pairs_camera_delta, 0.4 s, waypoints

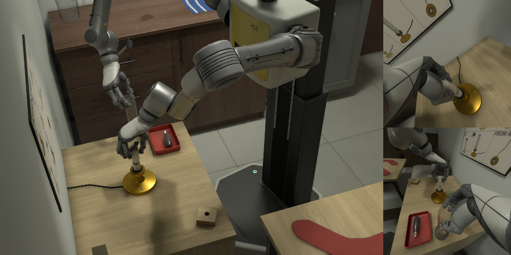R -229 -100 1748, 50 74 45, -29 63 -72, 34, tips 14 25 134, 26 75 135, 7 75 135, -11 46 61. L -191 81 1589, 6 77 64, 94 -26 23, 25, tips 15 -28 134, 26 -69 135, 7 -70 135, -11 -44 72. Base. Camera 1228, -5 -76 -64

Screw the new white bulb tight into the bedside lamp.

R: position x=+0 y=+0 z=-1 rotation rx=+0.1 ry=-0.1 rz=-0.3 grip=-15 thumb thumb_x=-2 thumb_y=+22 thumb_z=-6 index index_x=-1 index_y=-11 index_z=-2 middle middle_x=+0 middle_y=-11 middle_z=-3 ring ring_x=+0 ring_y=-1 ring_z=+0 | L: position x=+1 y=+1 z=-1 rotation rx=+3.3 ry=+39.3 rz=+33.4 grip=-20 thumb thumb_x=+2 thumb_y=-26 thumb_z=-8 index index_x=-2 index_y=+12 index_z=-4 middle middle_x=+0 middle_y=+12 middle_z=-5 ring ring_x=+0 ring_y=+0 ring_z=-5 | base forward=+0 left=+0 turn_left=+0.0
